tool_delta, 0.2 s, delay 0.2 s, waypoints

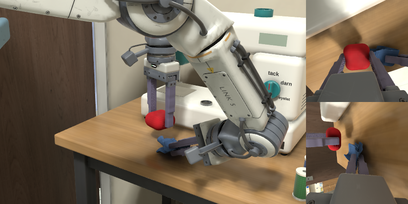R 52 367 743, -53 47 70, 28 88 -38, 4. L 21 331 832, 1 100 0, 60 0 -80, 52. Camera 1148, 0 33 94, 100 -1 0

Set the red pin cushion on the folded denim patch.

R500500500500500500498 L490479530500500500499
